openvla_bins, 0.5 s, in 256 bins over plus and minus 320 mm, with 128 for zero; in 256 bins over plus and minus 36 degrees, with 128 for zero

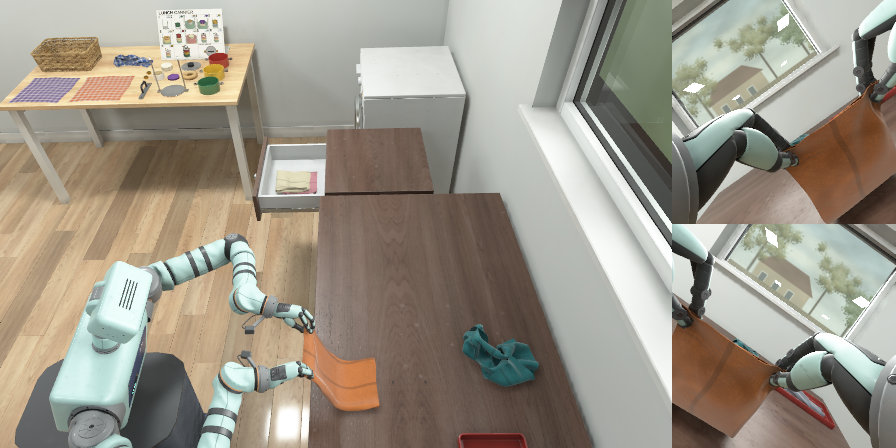R -74 393 1261, 60 36 71, 78 -45 -43, 0, tips 14 34 105, 20 44 106, 3 41 105. L -75 301 1356, 60 72 34, -78 45 43, 0, tips 11 -30 105, 14 -41 105, 4 -41 106. Base. Camera 2169, -3 -72 -70

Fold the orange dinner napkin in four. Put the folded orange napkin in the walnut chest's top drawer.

132 106 111 127 105 145 0 128 128 128 128 128 128 128 128 128 131 106 111 126 105 146 2 128 128 128 128 128 128 128 128 128 128 128 128
